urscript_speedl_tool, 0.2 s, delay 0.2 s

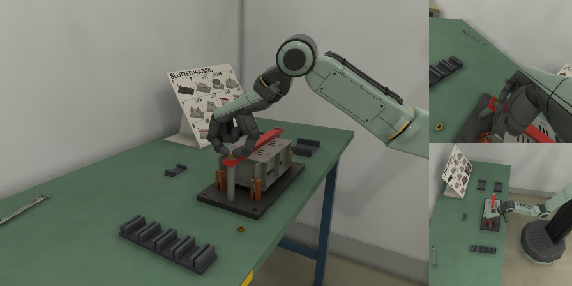R 34 263 656, -3 100 2, -86 -4 51, 0, tips 21 42 129, 24 68 131, 9 53 82, -13 50 73. Base. Camera 390, -1 33 94, 100 2 0

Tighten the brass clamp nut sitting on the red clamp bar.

speedl(in_tool([0.000, 0.000, 0.000, 0.00, 0.00, 0.00]), a=5)
rq_move(255)
set_thumb([0.001, 0.010, -0.009])
set_index([-0.002, -0.011, -0.005])
set_middle([0.000, 0.000, -0.008])
set_ring([0.000, 0.000, 0.000])
set_base([0.000, 0.000, 0.00])
